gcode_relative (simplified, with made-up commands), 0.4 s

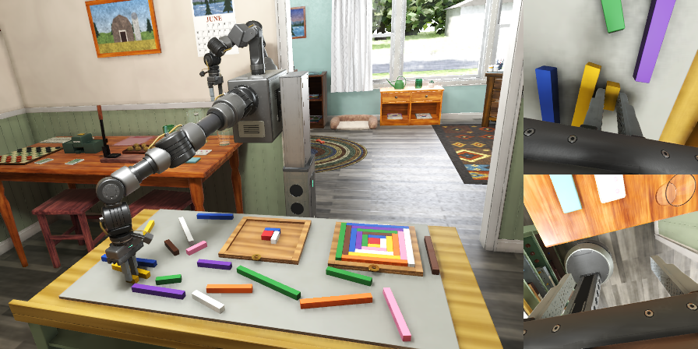R 414 -349 398, 0 0 -100, 0 -100 0, 110. L 270 818 39, 0 -1 -100, 10 99 -1, 18. Base. Camera -450 1637 711, 29 -89 -35, -96 -28 -8

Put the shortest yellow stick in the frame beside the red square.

T2 G91 G1 X-4.6 Y-3.9 Z24.6 A0.0 B0.0 C0.3 S11.1
